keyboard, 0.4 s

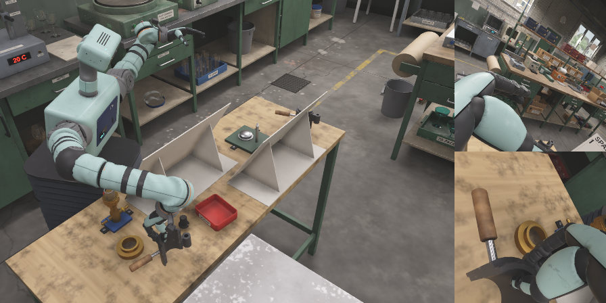R -197 894 729, 19 98 -5, -95 19 26, 5, tips 15 29 104, 18 46 106, 4 46 105. L -133 609 1505, 79 20 -58, -60 6 -80, 81, tips 13 10 103, 18 -89 104, 3 -89 105. Base. Camera 1000, 0 62 79, 100 0 0

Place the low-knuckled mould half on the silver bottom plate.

R> r3 w1 e2 x5 thumb 0 0 1 middle 0 -2 -1
